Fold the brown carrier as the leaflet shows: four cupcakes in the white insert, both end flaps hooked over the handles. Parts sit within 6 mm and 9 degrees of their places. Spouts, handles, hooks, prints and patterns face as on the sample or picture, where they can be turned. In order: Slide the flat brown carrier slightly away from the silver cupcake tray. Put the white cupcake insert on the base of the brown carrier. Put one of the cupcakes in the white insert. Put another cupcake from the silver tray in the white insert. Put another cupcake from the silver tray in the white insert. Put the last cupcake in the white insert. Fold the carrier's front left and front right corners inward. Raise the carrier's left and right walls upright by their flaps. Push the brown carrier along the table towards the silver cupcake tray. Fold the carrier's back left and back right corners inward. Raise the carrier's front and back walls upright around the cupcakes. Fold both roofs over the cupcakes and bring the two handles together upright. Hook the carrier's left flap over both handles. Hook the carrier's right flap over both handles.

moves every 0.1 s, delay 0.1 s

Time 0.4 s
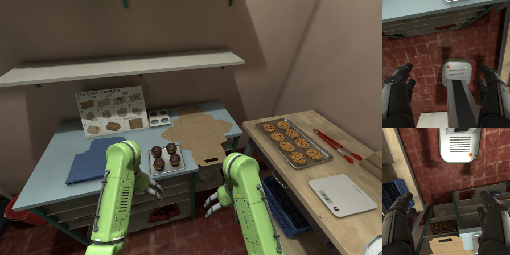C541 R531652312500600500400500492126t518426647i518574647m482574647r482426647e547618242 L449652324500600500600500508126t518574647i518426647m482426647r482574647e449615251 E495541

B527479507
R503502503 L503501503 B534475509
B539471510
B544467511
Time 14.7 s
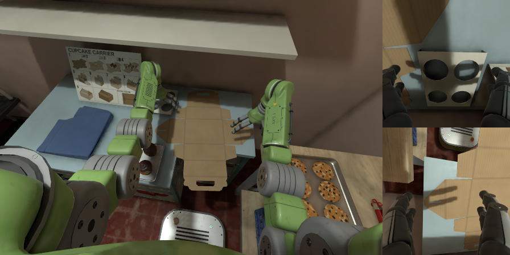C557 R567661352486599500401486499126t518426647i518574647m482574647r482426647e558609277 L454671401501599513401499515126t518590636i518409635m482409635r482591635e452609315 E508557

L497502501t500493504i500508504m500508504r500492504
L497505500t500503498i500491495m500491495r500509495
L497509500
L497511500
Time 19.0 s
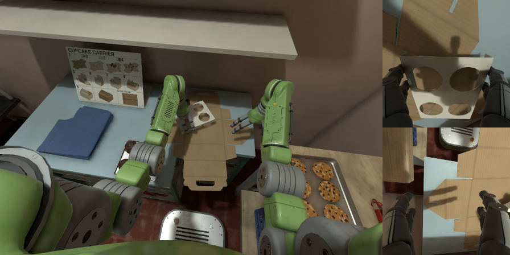C557 R567661353486599500401486499126t518426647i518574647m482574647r482426647e558609278 L489672375513599505462500592126t518580642i518418641m482419642r482581642e462620297 E508557

L520500483500519500500
L520500483500518500500t500497501i500503501
L519501483499517500500
L517503485499516500500
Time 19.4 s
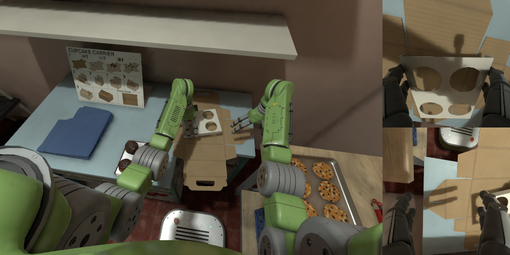C557 R567661353486599500401486499126t518426647i518574647m482574647r482426647e558609278 L498672368513599502489500599126t518580642i518417641m482419642r482581642e465621294 E508557

L512507489500512499500
L505511494i500505502
L501510498500501500500
L499505499500500500500
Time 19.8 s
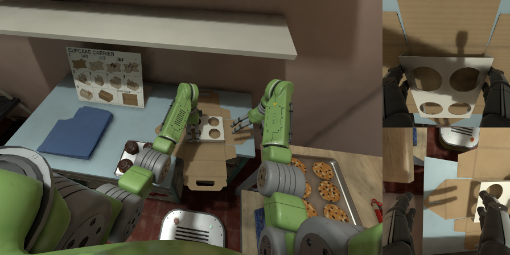C557 R566661353486599500401486499126t518426647i518574647m482574647r482426647e558609278 L502676364513599499503500600126t518580642i518418641m482419642r482580642e467622293 E508557

L499501499
hold
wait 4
L499499500
hold
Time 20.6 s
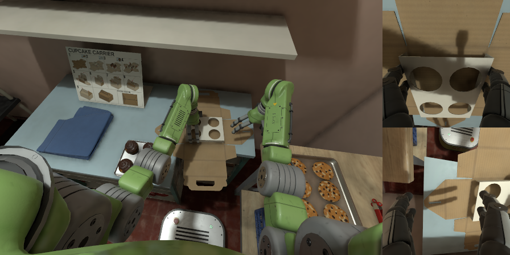C557 R567661353486599500401486499126t518426647i518574647m482574647r482426647e558609278 L502677364513599499503500600126t518580642i518418641m482419642r482580642e467622292 E508557

L499499499
hold
L499500499
L499503499500500499500
L499506500
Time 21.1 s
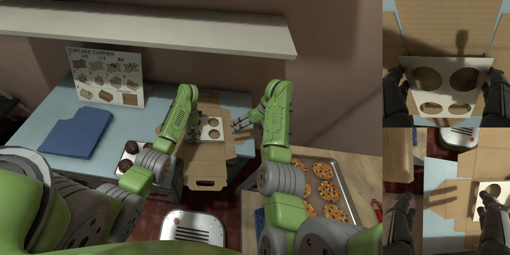C557 R567661353486599500401486499126t518426647i518574647m482574647r482426647e558609278 L502677364514599499503500600126t518580642i518418641m482419642r482580642e467622293 E508557

L500507500501500499500
L500506499501500499500
L499503499
hold
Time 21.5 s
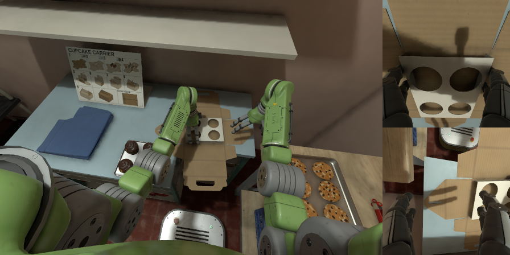C557 R567661353486599500401486499126t518426647i518574647m482574647r482426647e558609278 L502680364515599500503500600126t518580642i518418641m482419642r482580642e466623292 E508557

hold
L500500499
Li500503502m500502501r500497502
Lt500499501i500501501m500501501r500499501
Lt500501500i500499500m500499500r500501500
Lt500502499i500499499m500499499r500501499
Lt500502498i500499498m500498498r500502498
Lt500502498i500498498m500498498r500502498
Lt500507495i500494496m500494496r500506496
Lt500507495i500493496m500494496r500507495
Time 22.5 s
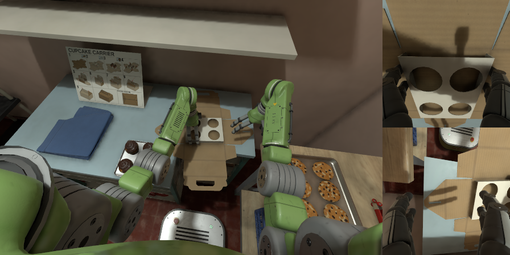C557 R567661353486599500401486499126t518426647i518574647m482574647r482426647e558609278 L502681365515599500503500600126t518583641i518416639m482416640r482583641e466624292 E508557

Lt500506496i500495497
Lt500503498i500498499m500497498r500504497
Lm500498499r500502499
Lt500501500
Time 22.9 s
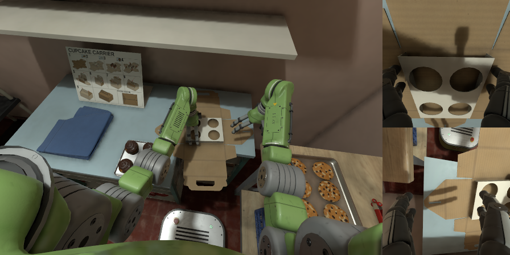C557 R567661353486599500401486499126t518426647i518574647m482574647r482426647e558609278 L502680365515599500503500600126t518591635i518409636m482409636r482591636e466624292 E508557

Lr500501500
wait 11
Rt500503500i500498500m500497500r500503500 L499493499t500497502i500503502m500503502r500496502
Rt500509500i500492500m500491500r500509500 L499486498t500491506i500508506m500509506r500490506
Rt500512500i500489500m500488500r500512500 L497476497500499500500t500488508i500512508m500513508r500487508
Rt500510500i500490500m500490500r500511500 L493468494500498501500t500489508i500512508m500512508r500490508
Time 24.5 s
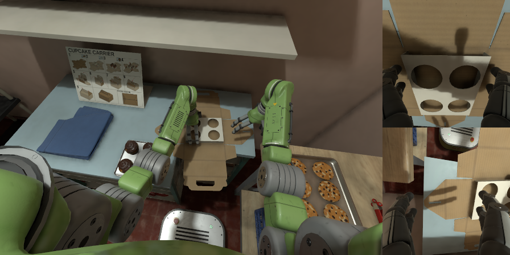C557 R567661353486599500401486499125t518430647i518571647m482570647r482430647e558609278 L502678365515599500503499600126t518588638i518412638m482412638r482588638e466623292 E508557

Rt500508499i500490499m500490499r500511499 L484463490499494501500t500491506i500512506m500511506r500491506
Rt500506500i500490500m500490500r500511500 L474465483499490502500t500491503i500512504m500510504r500489504
Rt500505500i500490500m500490500r500511500 L466471478499488503500t500491501i500511502m500511502r500485502
Rt500506500i500489500m500489500r500512499 L461479475498486503500t500493500i500511501m500511501
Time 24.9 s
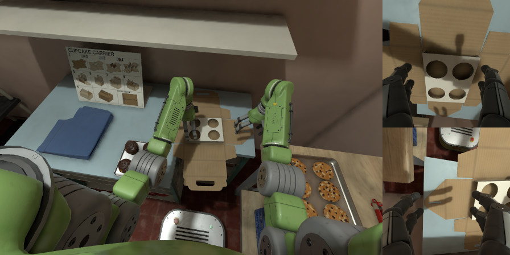C557 R566661353486599500401486499098t518442646i518557647m482556647r482445646e558609278 L496663360514599501494499600126t518574646i518426646m482426646r482575646e463621288 E508557

Rt500507500i500489498m500489498r500512495 L458489474497485503500t500496500i500512500m500512500r500489500
Rt500508500i500489494m500489494r500512490 L457497473497484504500t500497500i500511500m500511500r500488500
Rt500508500i500488488m500488488r500513485 L456501473498484504500t500493500i500511500m500511500r500488500
Rt500508497i500488486m500488486r500512489 L456501473498483504500t500490500i500512500m500511500r500488500
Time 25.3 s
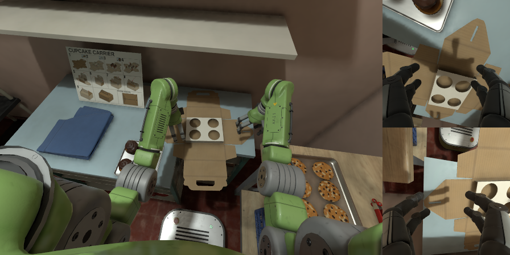C557 R567661353486599500401486499077t518450647i518543645m482543645r482460642e558609278 L478658350509600502472501596110t518567647i518441647m482441647r482559647e457621278 E508557

Rt500509493i500489489m500489489r500504493 L456501472498483504500t500490500i500511500m500511500r500495500
Rt500509490i500497494m500497494r500503498 L457501472498484504500t500491500i500504500m500504500r500495500
Rt500511487i500497498m500497498r500502499 L460501474498485504500t500491500i500503500m500504500r500496500
Rt500510491i500499500m500499500r500501500 L465501478498487504500t500491500
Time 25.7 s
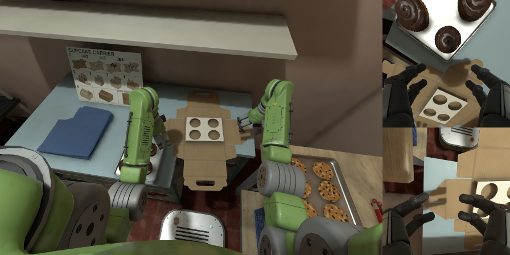C557 R567661353486599500401486499052t518462640i518530631m482529631r482470631e558609278 L460658339504600502450501586086t518555647i518453647m482452647r482549647e452622265 E508557

Rt500509499i500490497m500490497r500509497 L474502484498491503500t500501500i500506500m500506500r500495500
Rt500494505i500499500m500499500r500501500 L484501490499494502500t500499500i500509500m500509500r500491500
Rt500497500 L492501495t500498500i500500499m500501500r500499500
Rt500500495 Li500501500m500502500r500498500
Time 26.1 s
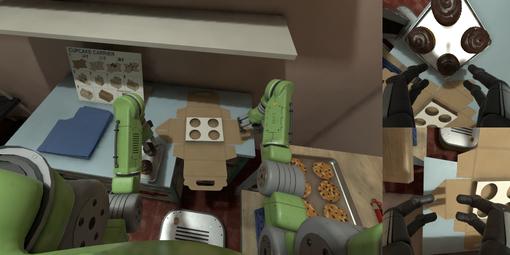C557 R567661353486599500401486499038t518471635i518525629m482524629r482475629e558609278 L449658332501600501438500578077t518551647i518457647m482457647r482543647e451621259 E508557

Rt500505495 L500500498t500497500i500495500m500496500r500504500
Rt500502498i500497499m500497499r500503499 Lt500498500i500497500e500492500
Rt500508497i500485494m500485494r500514494
Rt500501499i500501500m500501500r500499500
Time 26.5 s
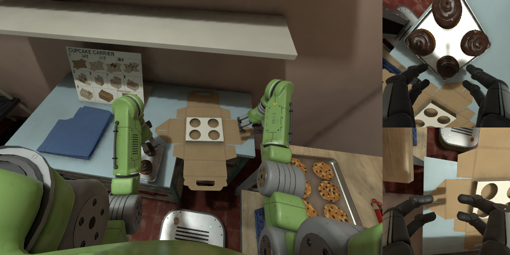C557 R567661353486599500401486499041t518471631i518528630m482527630r482473630e558609278 L448659331500600500437500578075t518546647i518456647m482456647r482544647e451621258 E508557

Ri500504502 L500500499
Rt500497501 L500505501
L500510502
L500515501
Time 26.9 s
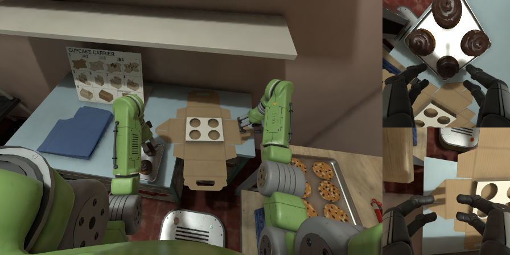C557 R567661353486599500401486499038t518472630i518527631m482527630r482473630e558609278 L448659331500600500437500578075t518546647i518454646m482455647r482545647e451621258 E508557

L499519500500500500500
L499521499
L500521499
L500517499
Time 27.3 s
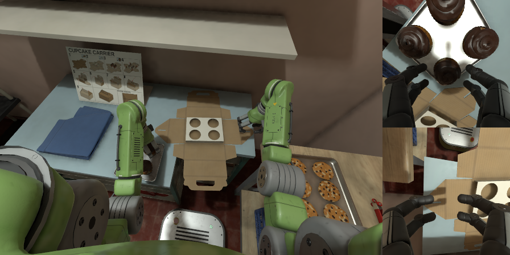C557 R567661353486599500401486499040t518472630i518528631m482528630r482472630e558609278 L448667332500600500437500578075t518546647i518454646m482455647r482545647e451626258 E508557

L500512499
L500506499
hold
hold
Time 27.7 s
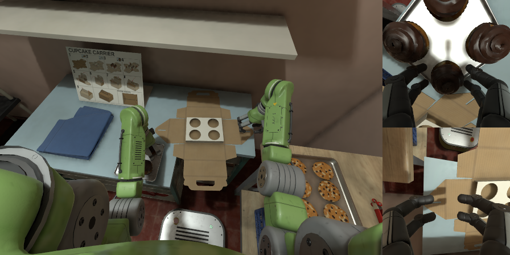C557 R567661353486599500401486499040t518472630i518528631m482528630r482472630e558609278 L448673332500600500437500578075t518545647i518454646m482455647r482545647e451629257 E508557

hold
Lt500495500i500506500m500505500r500494500
Lt500489500i500511500m500511500r500489500
Lt500488500i500512500m500512500r500488500
Lt500488500i500512500m500512500r500488500
Lt500489500i500512500m500511500r500489500
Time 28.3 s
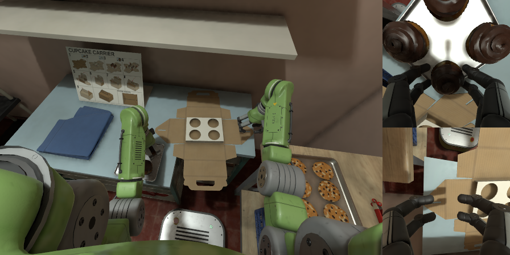C557 R567661353486599500401486499040t518472630i518528631m482528630r482472630e558609278 L448673332500600500437500578057t518536647i518463646m482463647r482536647e451629257 E508557

Lt500497499i500504499m500505499r500495499
Lt500497498i500506498m500507498r500494498
hold
Lt500497499i500505499
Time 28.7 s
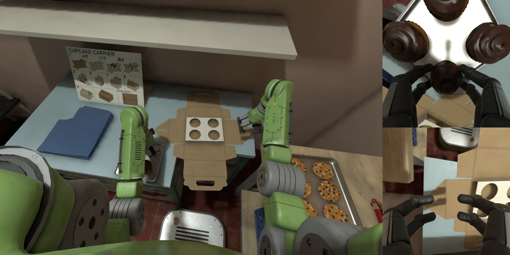C557 R567661353486599500401486499040t518472630i518528631m482528630r482472630e558609278 L448673332500600500437500578049t518532647i518467646m482467647r482533647e451629257 E508557

Li500504500m500505499
hold
hold
L500493499
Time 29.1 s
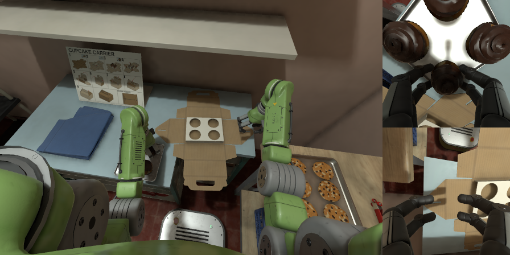C557 R567661353486599500401486499040t518472630i518528631m482528630r482472630e558609278 L448673332500600500437500578048t518532646i518468646m482468646r482532646e451629257 E508557

L501486500500499500500
L508482504500497500500
L517482511500493500500
L529488520500488500500e504493525
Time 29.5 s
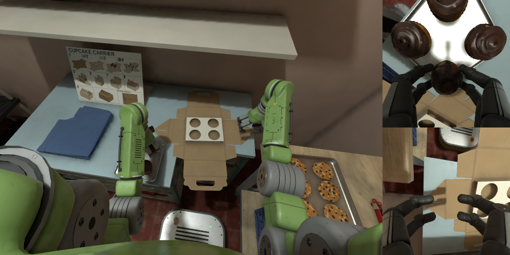C557 R567661353486599500401486499040t518472630i518528631m482528630r482472630e558609278 L449669333500600500436500576047t518532646i518468646m482468646r482532646e451627259 E508557

L539495526500484500500e508495530
L544499530500482500500r500496500
L545499531500481500500
L545499530501481499500
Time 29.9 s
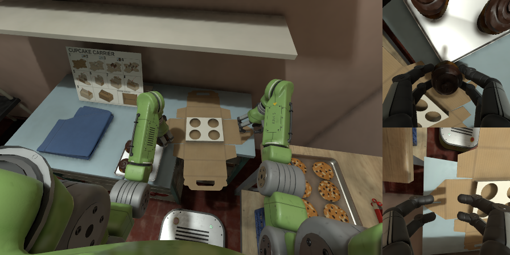C557 R567661353486599500401486499040t518472630i518528631m482528630r482472630e558609278 L464666344499600499420500561047t518531646i518469646m482468646r482531646e454625271 E508557

L545499529501481499500
L545499530501481499500i500503499
L545498530501481499500
L545498530501481499500
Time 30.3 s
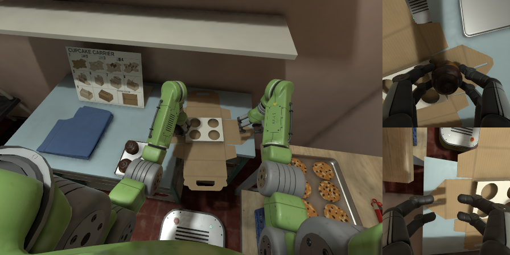C557 R567661353486599500401486499040t518472630i518528631m482528630r482472630e558609278 L484666357499600499407500536046t518531646i518469646m482469646r482531646e462623286 E508557

L544499530501482500500
L544499526501484499500
L544498520501487499500
L543498512501491499500
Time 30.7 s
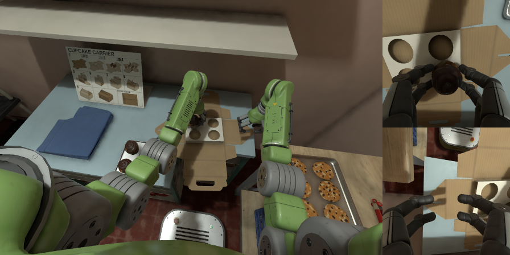C557 R566661353486599500401486499040t518472630i518528631m482528630r482472630e558609277 L503666370499600499401499510046t518531646i518469646m482469646r482531646e473617301 E508557

L541499505
L538500500501498499500
L534500499
L523504499501500499500
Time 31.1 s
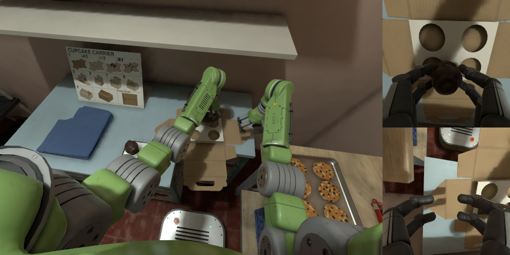C557 R566661352486599500401486499040t518472630i518528631m482528630r482472630e558609277 L521666373499600499400499502046t518531646i518469646m482469646r482531646e483610307 E508557

L510508499r500496499
L501507499
hold
hold
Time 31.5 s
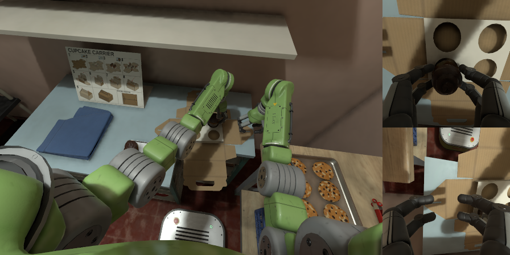C557 R566661352486599500401486499040t518472630i518528631m482528630r482472630e558609277 L527668373500600499400500502046t518531646i518469646m482469646r482531646e486608308 E508557

hold
hold
hold
L499502499
L499506499
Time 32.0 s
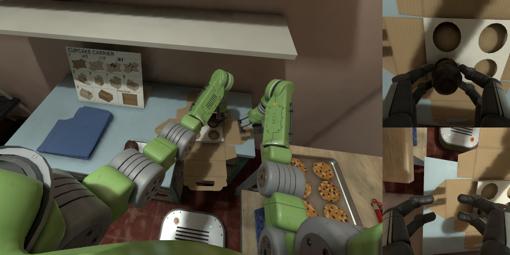C557 R566661352486599500401486499040t518472630i518528631m482528630r482472630e558609277 L527669373500600499400500502046t518531646i518469646m482469646r482531646e486608308 E508557

L499509499
L499509499
L499507499
L499505499
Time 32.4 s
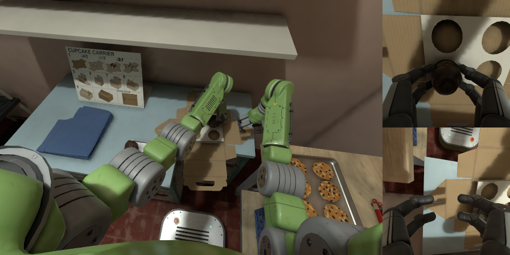C557 R566661352486599500401486499040t518472630i518528631m482528630r482472630e558609277 L528672373500600499400500502046t518531646i518469646m482469646r482531646e487608308 E508557

hold
L499500498
hold
hold
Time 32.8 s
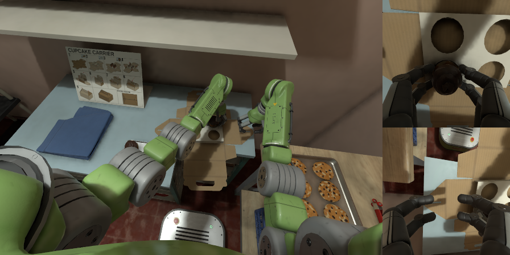C557 R566661352486599500401486499040t518472630i518528631m482528630r482472630e558609277 L528674373500600500400500502045t518531646i518469646m482469646r482531646e487608308 E508557

Lt500499500i500502500m500503500r500497500
Li500501500m500501500r500499500
Lt500501500i500499500m500499500r500501500
Lt500501500i500498500m500498500r500501500
Lt500502500i500498500m500498500r500502500
Lt500503500i500497500m500497500r500503500
Lt500506500i500494500m500494500r500506500
Lt500511500i500488500m500489500r500511500
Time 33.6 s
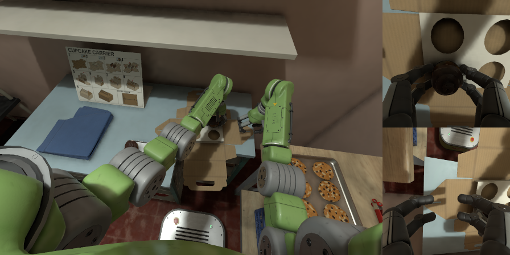C557 R566661352486599500401486499040t518472630i518528631m482528630r482472630e558609277 L528674373500600499400500502051t518534646i518467646m482467646r482534646e487609308 E508557

Lt500510500m500490500r500510500
hold
Li500497500m500496500
hold
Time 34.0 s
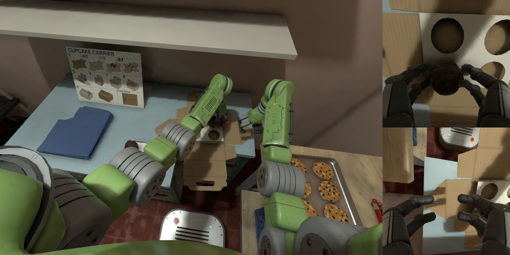C557 R566661352486599500401486499040t518472630i518528631m482528630r482472630e558609278 L528674373500600499400500502072t518544646i518456646m482456646r482544646e487609308 E508557

Li500499501
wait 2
L499493498
L498486498
L496478495
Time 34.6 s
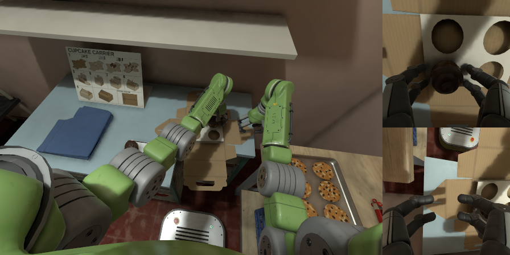C557 R566661352486599500401486499040t518472630i518528631m482528630r482472630e558609277 L528672373500600499400500502074t518545646i518455647m482455646r482544646e487609308 E508557

L493473492
L490473487
L485474482500500500500
L476480481
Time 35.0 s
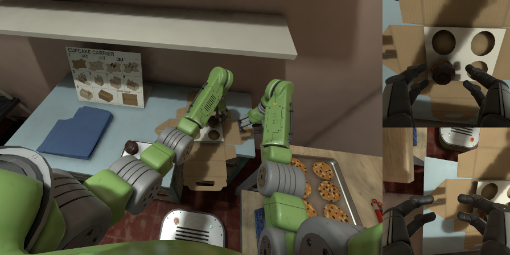C557 R566661352486599500401486499040t518472630i518528631m482528630r482472630e558609277 L525662369500600500400500502074t518545646i518455647m482455646r482544646e485611305 E508557

L468486483
L461491485
L457494485
L454497484
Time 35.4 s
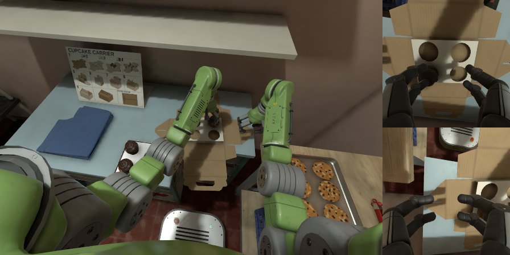C557 R566661353486599500401486499040t518472630i518528631m482528630r482472630e558609278 L511656362501600501400501502074t518545646i518455647m482455646r482544646e477616298 E508557

L451497484
L449497483
L449498482
L450498482
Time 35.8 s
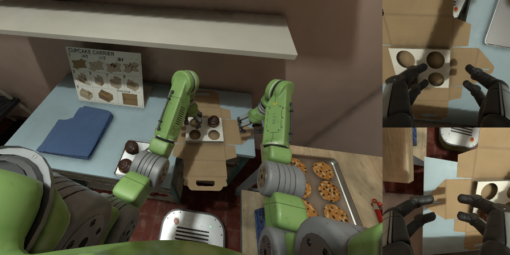C557 R567661353486599500401486499040t518472630i518528631m482528630r482472630e558609278 L491655356501600501400501502074t518545646i518455647m482455646r482544646e466619289 E508557

L450498482
L450498483
L449498484
L449499484
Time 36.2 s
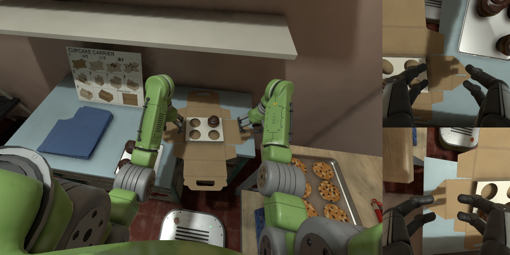C557 R567661353486599500401486499040t518472630i518528631m482528630r482472630e558609278 L470654349501600500400501502074t518545646i518455647m482455646r482544646e457619279 E508557

L449500484
L449502485
L451503486
L456504487
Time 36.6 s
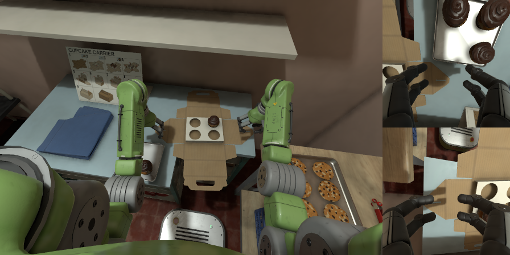C557 R567661353486599500401486499040t518472630i518528631m482528630r482472630e558609278 L448654342501600500400501502074t518545646i518455647m482455646r482544646e451618271 E508557

L460505487
L463508487
L467508488
L474507490
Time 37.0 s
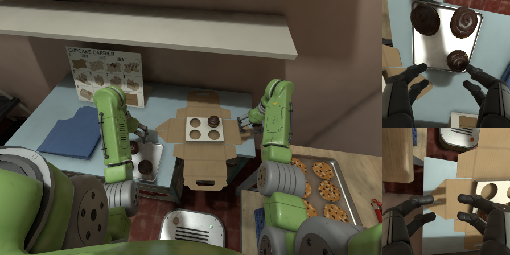C557 R567661353486599500401486499040t518472630i518528631m482528630r482472630e558609278 L432657337501600500400501502074t518545646i518455647m482455646r482544646e448619266 E508557

L484505492
L493502495
L498500498
hold
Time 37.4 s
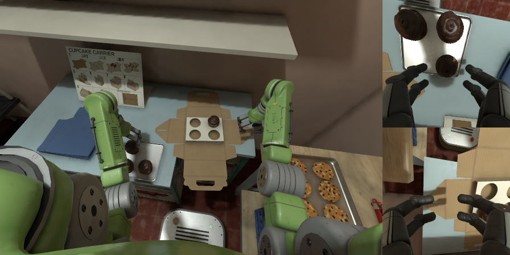C557 R567661353486599500401486499040t518472630i518528631m482528630r482472630e558609278 L425658335500600500400500502074t518545646i518455647m482455646r482544646e447620265 E508557

hold
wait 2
L499504498
L499510498
L499516498e501506497
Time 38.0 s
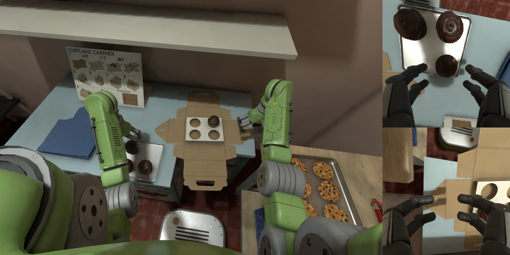C557 R567661353486599500401486499040t518472630i518528631m482528630r482472630e558609278 L425659335500600500400500502074t518545646i518455647m482455646r482544646e447621265 E508557

L499519498
L499521499
L500521499
L500517499
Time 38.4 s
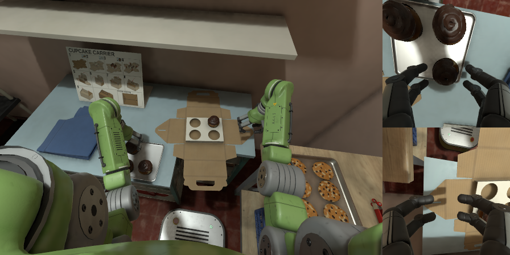C557 R567661353486599500401486499040t518472630i518528631m482528630r482472630e558609278 L425668334500600499400500502074t518545646i518455647m482455646r482544646e447625263 E508557

L500512499
L500506499
hold
hold
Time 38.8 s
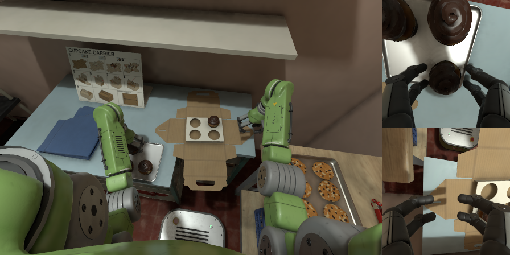C557 R567661353486599500401486499040t518472630i518528631m482528630r482472630e558609278 L425673334500600500400500502074t518545646i518455647m482455646r482544646e447628263 E508557

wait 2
Lt500494501i500505500m500506501r500494501
Lt500488501i500511500m500512501r500488501
Lt500488500i500512500m500512500r500488500
Lt500488500i500512500m500512500r500488500
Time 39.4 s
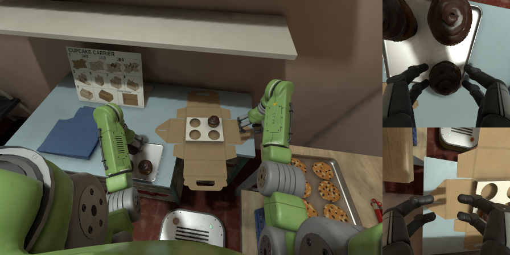C557 R567661353486599500401486499040t518472630i518528631m482528630r482472630e558609278 L425673334500600500400500502064t518539647i518459647m482460647r482540647e447628263 E508557

Lt500495500i500511500m500511500r500495500
Lt500499499i500502499m500502499r500498499
Lt500496498i500506498m500507498r500492498
L500500499t500495498r500491498
